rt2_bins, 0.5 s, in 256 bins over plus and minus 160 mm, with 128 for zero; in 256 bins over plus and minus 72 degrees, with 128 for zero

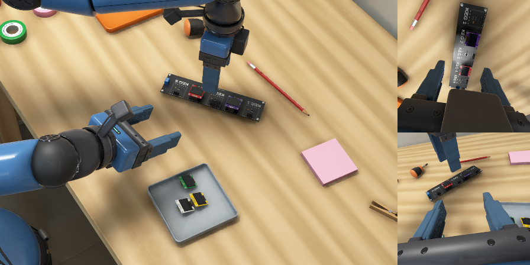R 522 241 937, 43 81 -40, 89 -46 0, 64. L 570 402 931, 0 0 -100, 4 -100 0, 64. Camera 761 -370 1844, -15 56 -81, 93 35 7

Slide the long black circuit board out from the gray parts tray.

0 128 128 106 128 128 128 81 128 128 107 128 128 128 81
